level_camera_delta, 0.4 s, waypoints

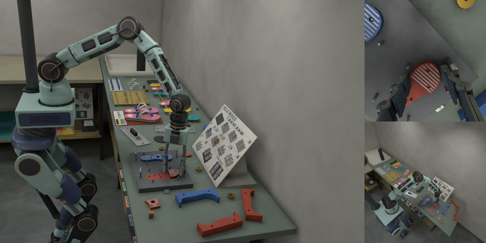R 23 776 1227, -3 99 -13, 97 0 -24, 56. Base. Camera 1559, 3 41 91, 100 -8 0

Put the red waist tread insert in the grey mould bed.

R500491500500500500509 B500500500
